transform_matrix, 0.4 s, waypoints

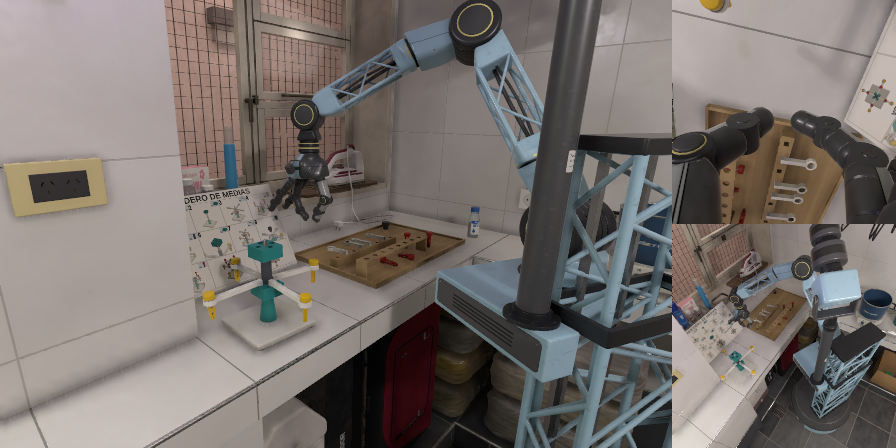R 554 412 223, -6 1 -100, 81 58 -4, 15, tips 0 -22 175, 30 123 158, 0 17 177, -30 121 160. Base. Camera -502 727 503, 90 -34 -27, -35 -94 1
matrix: -0.581 0.812 -0.056 0.554 0.813 0.583 0.011 0.412 0.042 -0.040 -0.998 0.223; gripper: 0.015; thumb: 0.000 -0.022 0.175; index: 0.030 0.123 0.158; middle: 0.000 0.017 0.177; ring: -0.030 0.121 0.160
base: 0.000 0.000 0.000

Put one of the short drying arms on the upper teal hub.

matrix: -0.913 0.402 -0.076 0.609 0.401 0.916 0.031 0.356 0.082 -0.002 -0.997 0.199; gripper: 0.022; thumb: 0.000 -0.024 0.176; index: 0.030 0.124 0.157; middle: 0.000 0.022 0.177; ring: -0.030 0.125 0.156
